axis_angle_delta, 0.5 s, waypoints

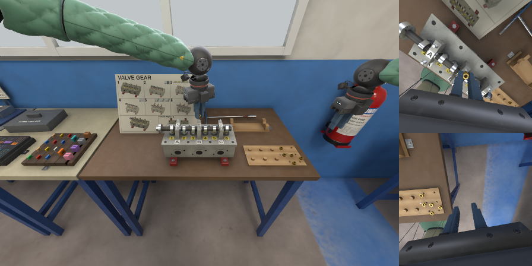R 653 -563 152, 0 0 -100, 14 -99 0, 28. L 688 -3 182, 0 0 -100, 48 -88 0, 12. Base. Head 0 39. Camera 147 -5 532, 77 0 -64, 0 -100 0

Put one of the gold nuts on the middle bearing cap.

right position: 0.0 0.0 0.0; rotation: -0.08 -0.93 0.36 0.3
left position: 0.0 0.0 -1.2; rotation: 0.00 -0.07 -1.00 0.5; gripper: 0.0
base: 0.0 0.0 -0.1
head: -0.4 0.1
